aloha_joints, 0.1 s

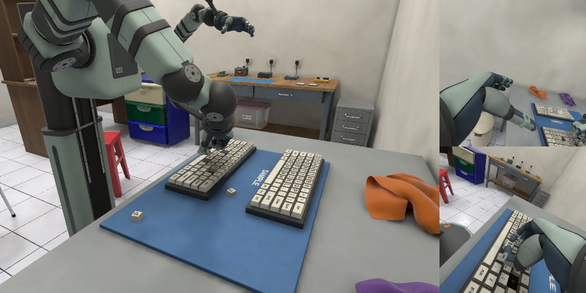R joints 122 28 2 87 -36 -53 -58, 452 -204 58, -43 13 -89, 29 96 0, 5, tips 15 25 91, 15 49 92, 6 37 61, -8 34 53. L joints 150 92 64 130 43 -9 -3, 446 223 343, 22 -88 -42, -98 -20 -9, 81, tips 13 10 103, 18 -89 104, 3 -89 105, -11 -90 102. Torso joints 686. Base. Camera 620 -776 311, -21 90 -37, 97 23 0
[2.616, 1.607, 1.120, 2.263, 0.743, -0.160, -0.044, 1.00, 0.013, 0.010, 0.103, 0.018, -0.089, 0.104, 0.003, -0.089, 0.105, -0.011, -0.090, 0.102, 2.134, 0.481, 0.027, 1.523, -0.620, -0.924, -1.020, 0.07, 0.015, 0.025, 0.091, 0.015, 0.049, 0.092, 0.006, 0.037, 0.061, -0.008, 0.034, 0.053, 0.686, 0.000, 0.000, 0.000]

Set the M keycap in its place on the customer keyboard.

[2.616, 1.608, 1.120, 2.264, 0.743, -0.160, -0.043, 1.00, 0.013, 0.010, 0.103, 0.018, -0.089, 0.104, 0.003, -0.089, 0.105, -0.011, -0.090, 0.102, 2.094, 0.461, 0.038, 1.498, -0.630, -0.935, -1.043, 0.04, 0.015, 0.026, 0.090, 0.015, 0.046, 0.091, 0.006, 0.037, 0.060, -0.008, 0.034, 0.053, 0.686, 0.000, 0.000, 0.000]
